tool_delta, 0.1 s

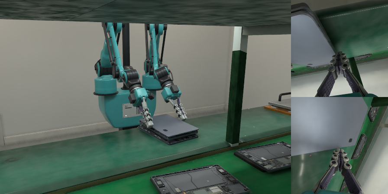R 16 352 1017, 34 71 -62, 36 -70 -62, 0. L 176 351 1109, 36 71 -60, 87 -2 50, 0. Camera 403, 0 22 97, 100 0 0

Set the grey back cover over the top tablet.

R503500501500501500500 L501496501501500500501
